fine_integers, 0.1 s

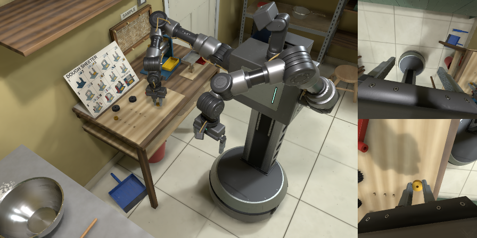R 318 -518 68, 0 0 -100, -44 90 0, 24. L 528 7 328, 0 0 -100, 0 -100 0, 110. Base. Camera 1096 407 1213, -49 -48 -73, -66 75 -5
31757,-51804,6832,7064,-30601,15,2423,52829,699,32824,-31412,2,20,11000,0,0,0

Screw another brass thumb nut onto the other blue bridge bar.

29545,-53603,10042,9039,-30034,14,0,52772,697,32856,-31414,3,-2,11000,-18,18,3
